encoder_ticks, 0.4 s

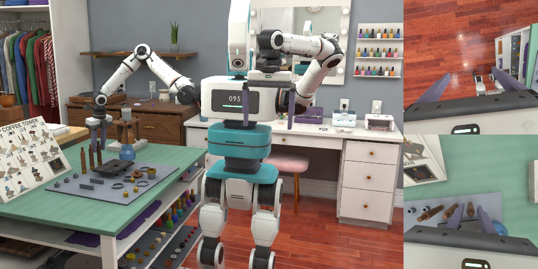R joints 18 131 -78 98 129 -41 65, 117 -702 99, -4 -14 -99, -95 31 0, 40. L joints 138 25 -123 72 -47 97 -144, 497 195 375, 0 0 -100, 0 -100 0, 128. Torso joints 391. Base. Camera 1695 383 654, -92 -31 -25, -32 95 0
2249,3542,1165,3157,3521,1586,2793,40,3624,2334,646,2863,1511,3151,411,128,391,0,0,2048

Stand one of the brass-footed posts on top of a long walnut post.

2243,3524,1158,3156,3511,1606,2803,40,3624,2334,646,2863,1511,3151,411,128,391,0,0,2048
